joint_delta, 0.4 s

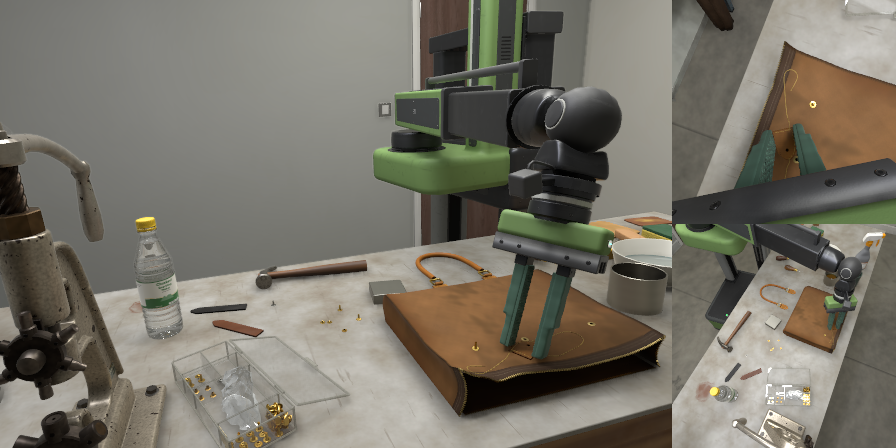R joints -73 233 -17 -80 48, 354 741 48, 32 8 -94, 43 -90 7, 25. Torso joints 571. Camera 705 1086 330, -33 -90 -28, -93 36 -6

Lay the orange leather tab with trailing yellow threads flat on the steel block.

R471435371587562494
